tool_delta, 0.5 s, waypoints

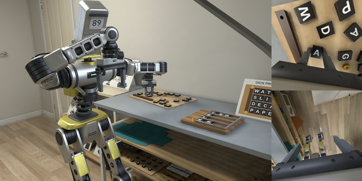R -105 212 945, 0 100 0, -70 0 -71, 110. L 92 497 1836, 0 100 -1, 97 0 26, 40. Base. Camera 519, -1 24 97, 100 4 0

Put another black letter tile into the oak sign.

R500500500 L500500500500500500485 B500500500
